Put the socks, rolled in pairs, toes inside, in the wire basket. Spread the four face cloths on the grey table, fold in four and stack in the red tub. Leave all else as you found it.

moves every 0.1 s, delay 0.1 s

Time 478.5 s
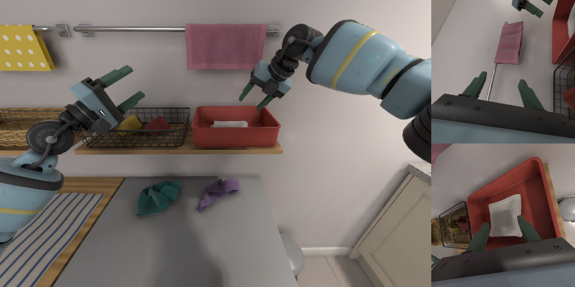C530 R533539390458579545588547500061e583519296 L452519367562462569501588547069e390589277 E500530

L500500499e478475493
Le481476493
Le484475494
Le487477495
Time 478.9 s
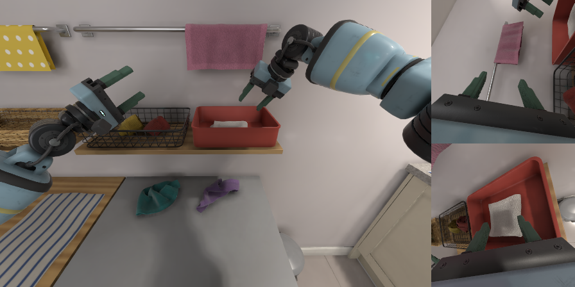C530 R533539390458579545588547500061e582519296 L452519367562462569501588548069e380579274 E500530

hold
hold
hold
R501499500501500501500 L502500501
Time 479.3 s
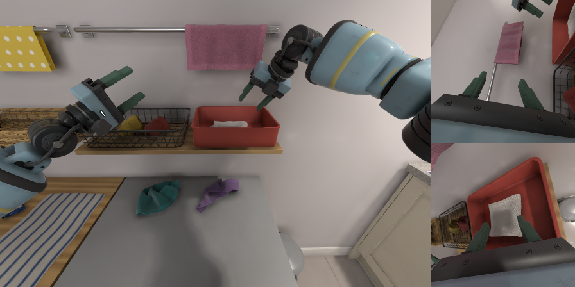C530 R533540390458579545588547500061e582519296 L452519367562462569501588547069e377573273 E500530

R502497501502501503500 L503499503
R504495502504501507500 L504499506
R505493503506501510503 L505499508
R507491504507501512500 L506498510
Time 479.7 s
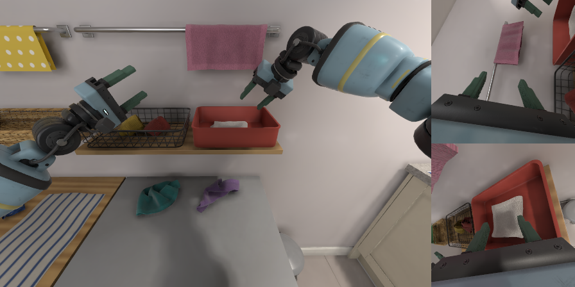C530 R534538391453573549584554501061e587519296 L453519369562462569501588547069e378573274 E500530

R508489504508501513500 L508498511
R508487504509502515500 L509497514e503483510
R508487505509502516500 L510497516e501477511
R509487505509501517500 L510496516e503478511
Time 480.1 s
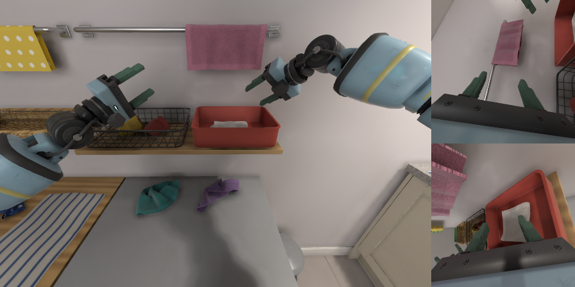C530 R538533392441555559572569507064e598524293 L457517374562462569500588548069e380569278 E500530

R509487505509501517500 L511498517e506479512
R508487504509502515500 L512496520500500500500e509476514
R506487504509502514503 L512495520e512479513
R505487504508501514500 L511497519e513482513
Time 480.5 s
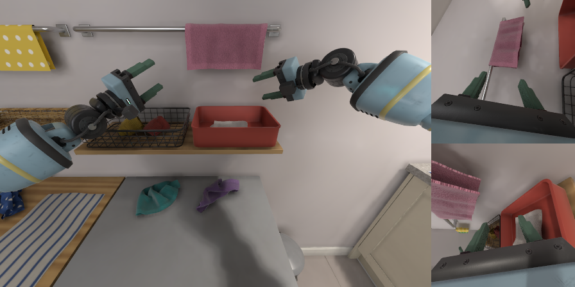C530 R542527394432531567554583516065e608531290 L462516382562462569501588548069e383559283 E500530

R505487504508501515500 L512497519499500500500
R506489506509502516500 L512499519
R506485506510502516500 L511496517
R506486505509502516500 L510497516
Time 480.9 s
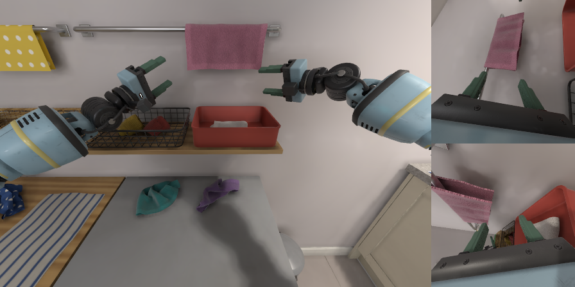C530 R544521396430505571534590527067e611540290 L467514390562463569501588547069e389552289 E500530

R506486505509501516500 L510497516
R506486505509501515500 L509498514
R506488505508502515503 L508498513
R506489504508502513500 L506498511
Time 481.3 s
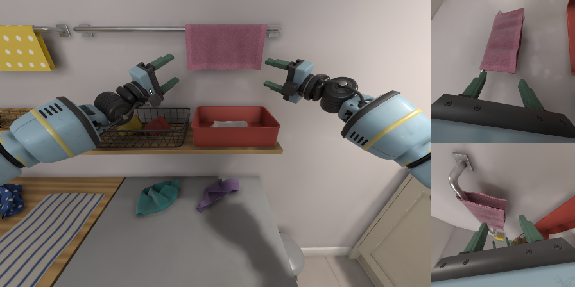C530 R547515398433480571514591539067e610552291 L471514396562463569501588547069e396546293 E500530

R505491504507501511500 L506498508
R503494503504501508500 L504499506
R501497501502501505500 L502499504
R501498500
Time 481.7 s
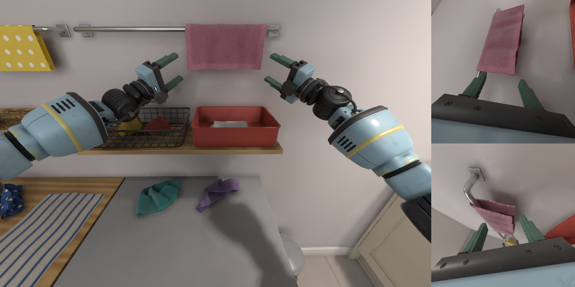C530 R549512400439464570502589546070e604562294 L474513400562463569501588547069e401544296 E500530

hold
L500501500
hold
R499499500
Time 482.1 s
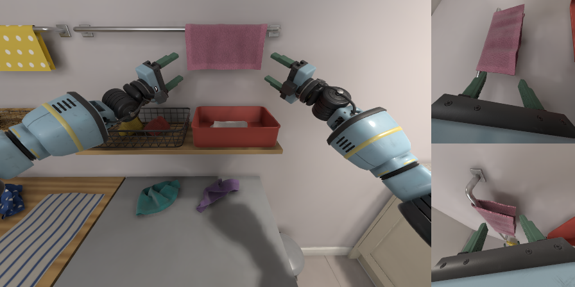C530 R549512400439463570501588547070e603563294 L474513400562463569501588547069e401543296 E500530

R496498501
R493498502
R489497504501500501500
R487496506
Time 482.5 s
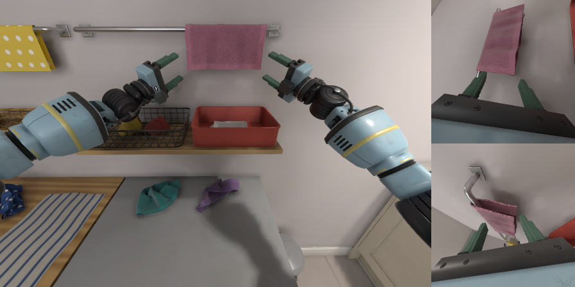C530 R547511401439463570501588547070e602563295 L474513400562463569501588547069e401544296 E500530

R486496507
R488494507
R490494509
R490494510
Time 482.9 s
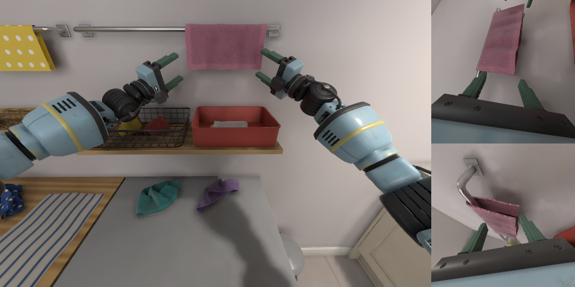C530 R541508404439462570500588548070e596561298 L474513400562463569501588547069e401544296 E500530

R492496510
R495497507
R497499503
hold
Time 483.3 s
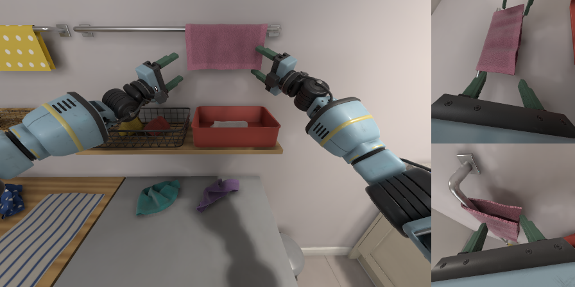C530 R538507407439462570500588548070e590558300 L474513400562463569501588547069e401544296 E500530

R500499500
hold
R500500500500499500500
hold
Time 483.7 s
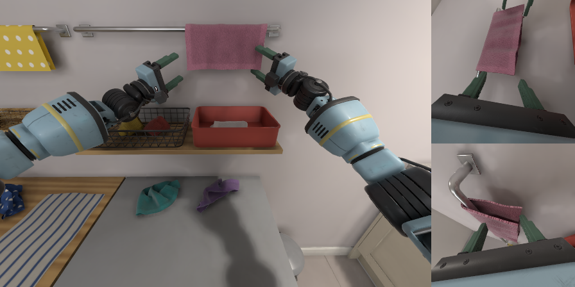C530 R538507408439462570500588548070e589558300 L474513400562463569501588547069e401544296 E500530

hold
R500500500500500500492
hold
R500499500500500500484
R500498499
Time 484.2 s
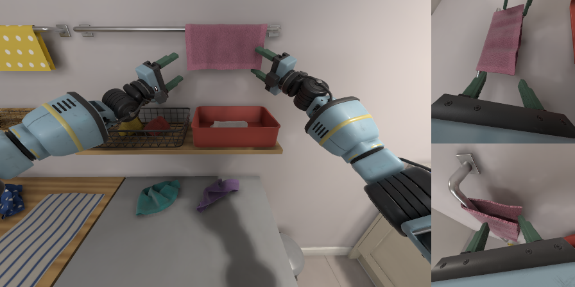C530 R538507408439462569500588548062e589558300 L474513400562463569501588547069e401544296 E500530

R501497498500500500491
R501496498
R500496497499500500490
R500496497
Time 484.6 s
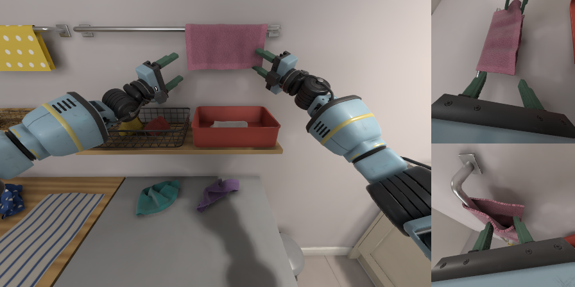C530 R538505407439462569500588548044e590557300 L474513400562463569501588547069e401544296 E500530

R501495497500500500490
R500495497500500500490
R500496497500500499490
R500496497500500499490
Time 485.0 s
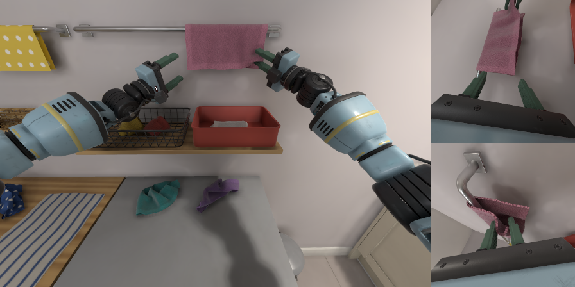C530 R538503406439463570500588547024e592556300 L474513400562463569501588547069e401544296 E500530

R501496497500500500494
R500496498
R500497498
R500498498500500500495
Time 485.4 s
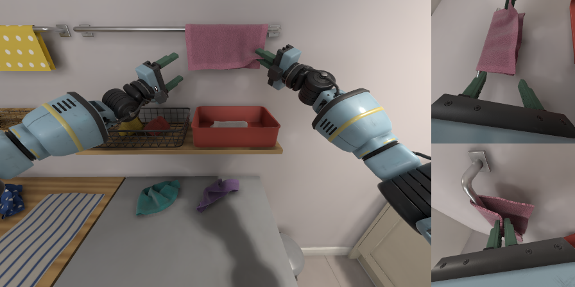C530 R539502404439463570500588547008e593554299 L474513400562463569501588547069e401544296 E500530

R500499499
R500499500
hold
hold
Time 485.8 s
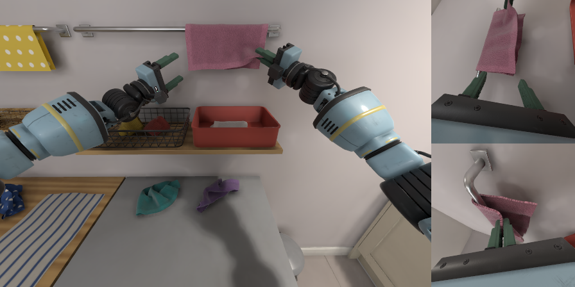C530 R539501404439463570500588547005e594554299 L474513400562463569501588547069e401544296 E500530

hold
R500499497499500500500
R501499493497500500500
R501498489496500499500
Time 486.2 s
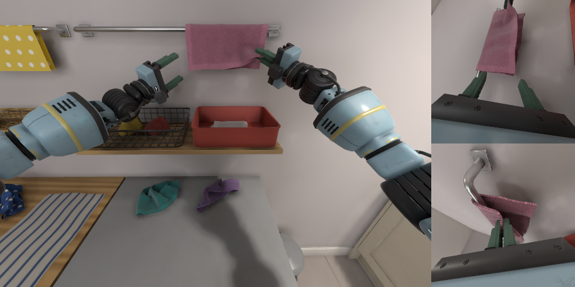C530 R539501403439464570500589546005e595553299 L474513400562463569501588547069e401544296 E500530

R501498486495500499500
R501499485494500500500
R502499485494500500500
R501499488495500500500
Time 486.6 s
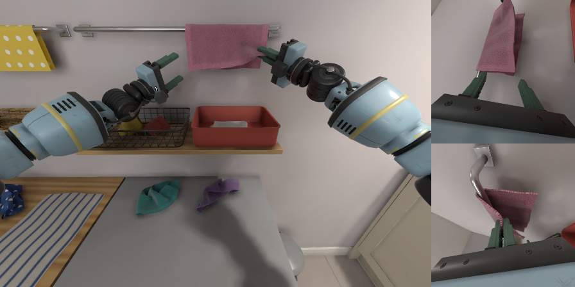C530 R539500398439469573500592539005e605546294 L474513400562463569501588547069e401544296 E500530

R501500493496500500500
R500500497 L500500501
R500500499
hold
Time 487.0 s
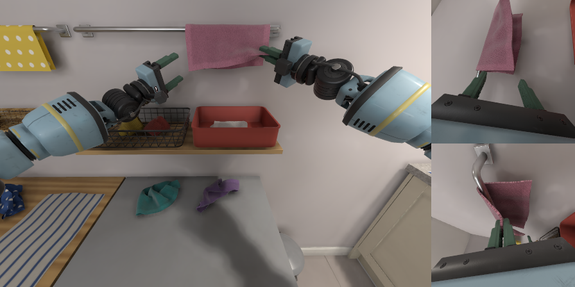C530 R539500394439473574500594534005e610539291 L474513400562463569501588547069e401544296 E500530

hold
hold
hold
hold
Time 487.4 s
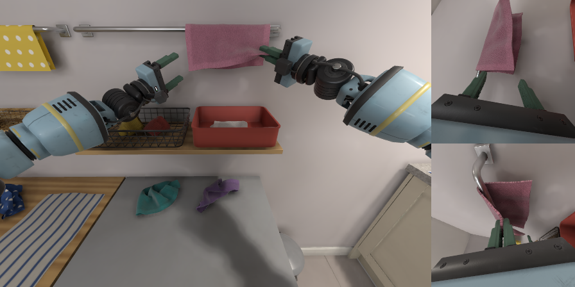C530 R540500394439473574500594534005e610539290 L474513400562463569501588547069e401543296 E500530

hold
hold
hold
hold
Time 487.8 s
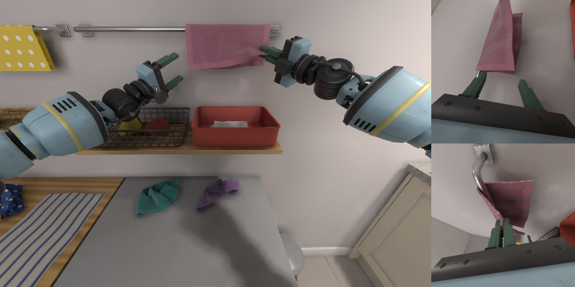C530 R539500394439473574500594534005e610539290 L474513400562463569501588547069e401543296 E500530

hold
L504500501
L508499502
L513498503
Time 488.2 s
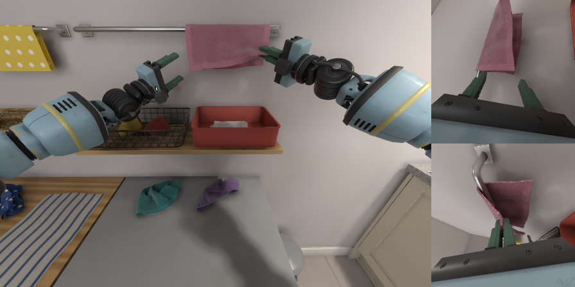C530 R539500394439473574500594534005e610539290 L474513400562463569501588547069e402543296 E500530

L515497504
L515497505
L513497506
L512495508
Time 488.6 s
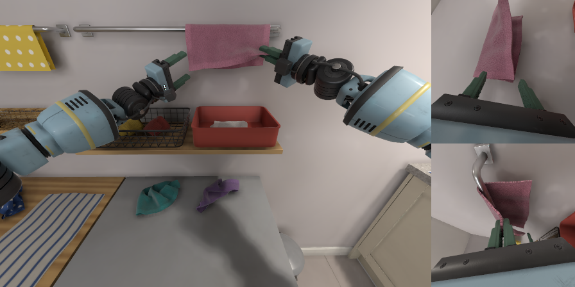C530 R539500394439473574500594534005e610539290 L480511402562463569501588547069e407543299 E500530

L510495510
L508495509
L505497507
L502498504
